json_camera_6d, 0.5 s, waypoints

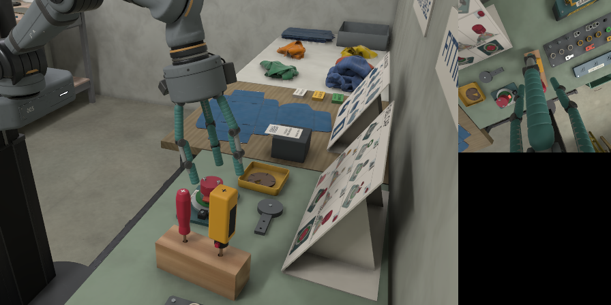R -22 29 754, 21 93 30, -3 32 -95, 79. Base. Camera 646, 3 -88 -47
{"arm": {"position": [-0.022, 0.029, 0.754], "rotation": [0.977, -0.194, -0.093, -0.028, 0.316, -0.948], "gripper": 0.079}, "base": [0.000, 0.000, 0.000]}

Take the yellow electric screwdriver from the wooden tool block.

{"arm": {"position": [-0.021, 0.032, 0.748], "rotation": [0.975, -0.201, -0.099, -0.034, 0.303, -0.952], "gripper": 0.079}, "base": [0.000, 0.000, 0.000]}
